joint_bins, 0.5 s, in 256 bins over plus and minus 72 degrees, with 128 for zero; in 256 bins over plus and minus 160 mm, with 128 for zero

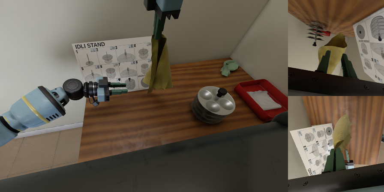R joints 135 29 -89 91 102 -97 -32, 514 -129 393, 18 1 -98, -98 -10 -18, 2. L joints 78 37 -76 89 137 -35 -80, 521 10 149, 8 -96 -26, 100 8 1, 30. Torso joints 458. Base. Camera 154 -14 565, 58 -12 -80, -20 -98 0

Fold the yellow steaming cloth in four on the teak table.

128 128 128 128 128 128 127 12 128 128 128 128 128 128 128 69 128 128 128 128
